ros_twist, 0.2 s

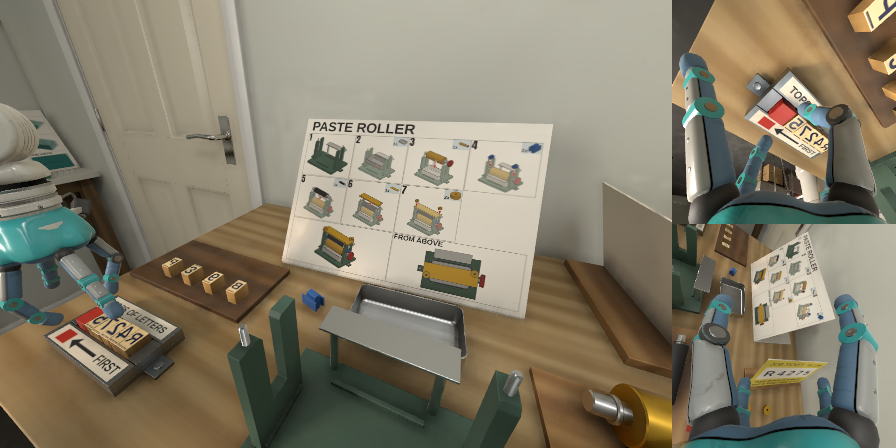R 419 -254 310, 48 74 -47, 83 -56 -5, 126, tips 0 -73 123, 72 0 123, 0 72 123, -72 0 123. L 284 439 57, -2 -12 -99, 100 -9 -1, 45, tips 0 29 124, 92 0 113, 0 -29 124, -91 0 113. Camera 162 32 294, 84 31 -44, 35 -94 0

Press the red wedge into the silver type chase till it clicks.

right_twist: {linear: {x: 0.000, y: 0.000, z: 0.000}, angular: {x: 0.00, y: 0.00, z: 0.00}}
right_gripper: {position: 0.126}
right_thumb: {thumb_x: 0.000, thumb_y: 0.000, thumb_z: 0.000}
right_index: {index_x: 0.000, index_y: 0.000, index_z: 0.000}
right_middle: {middle_x: 0.000, middle_y: 0.000, middle_z: 0.000}
right_ring: {ring_x: 0.000, ring_y: 0.000, ring_z: 0.000}
left_twist: {linear: {x: 0.006, y: 0.010, z: 0.117}, angular: {x: 0.10, y: -0.15, z: 0.00}}
left_gripper: {position: 0.055}
left_thumb: {thumb_x: 0.000, thumb_y: 0.000, thumb_z: 0.000}
left_index: {index_x: 0.000, index_y: 0.000, index_z: 0.000}
left_middle: {middle_x: 0.000, middle_y: 0.000, middle_z: 0.000}
left_ring: {ring_x: -0.007, ring_y: 0.000, ring_z: -0.002}
